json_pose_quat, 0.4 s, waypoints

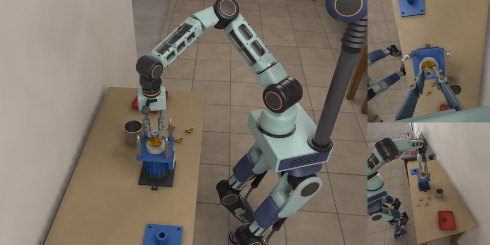R 490 -72 239, -1 0 -100, 98 -18 -1, 27. Base. Camera 649 969 1212, -19 -72 -66, -97 25 0
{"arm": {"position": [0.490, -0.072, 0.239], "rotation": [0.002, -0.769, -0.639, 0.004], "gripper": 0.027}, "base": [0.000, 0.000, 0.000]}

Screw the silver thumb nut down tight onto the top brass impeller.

{"arm": {"position": [0.490, -0.073, 0.236], "rotation": [-0.002, -0.969, -0.246, 0.005], "gripper": 0.012}}
